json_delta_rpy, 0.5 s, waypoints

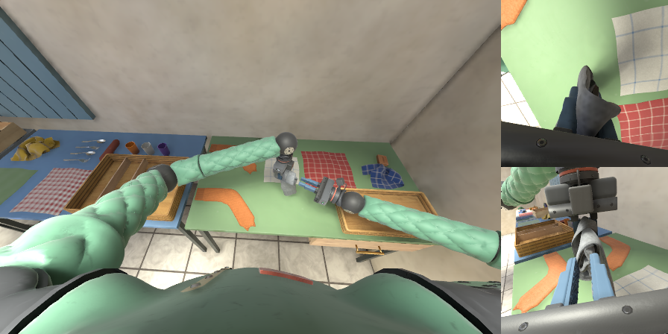R 544 -239 1029, 51 86 -5, 86 -50 11, 16. L 601 -153 1000, -2 -5 -100, 86 -51 0, 14. Base. Head 0 52. Camera 137 -6 1667, 61 0 -79, 0 -100 0

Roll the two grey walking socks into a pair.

{"left": {"position": {"x": 1.6, "y": 2.6, "z": 0.2}, "grip": 0.09}, "base": {"forward": 0.0, "left": 0.1, "turn_left": 0.0}}
